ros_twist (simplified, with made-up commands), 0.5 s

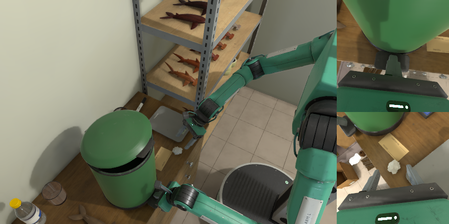R 515 214 88, 29 52 -80, 87 -49 0, 70. L 483 491 54, 63 0 -78, -2 -100 -1, 0. Camera 243 797 1079, 33 -54 -77, -85 -52 0

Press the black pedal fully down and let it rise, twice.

right_twist: {linear: {x: 0.001, y: 0.000, z: -0.001}, angular: {x: 0.00, y: 0.01, z: 0.00}}
right_gripper: {position: 0.070}
left_twist: {linear: {x: 0.001, y: 0.000, z: -0.039}, angular: {x: 0.00, y: 0.00, z: 0.00}}
left_gripper: {position: 0.000}
